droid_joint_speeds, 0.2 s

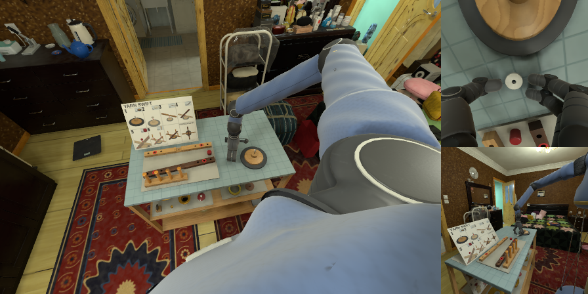R joints 79 59 -122 99 -50 -12 -8, 606 -474 16, -1 0 -100, -72 69 1, 43, tips 0 -33 159, 15 32 160, -15 32 161. Torso joints 872. Base. Head -34 52. Camera 118 -51 940, 50 -34 -80, -56 -83 0

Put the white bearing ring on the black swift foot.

[-0.03, -0.02, -0.02, -0.04, 0.05, 0.00, -0.01, 0.71, 0.000, 0.000, 0.000, 0.000, 0.000, 0.000, 0.000, 0.000, 0.000, 0.000, 0.000, 0.000, 0.00, 0.00, 0.00]
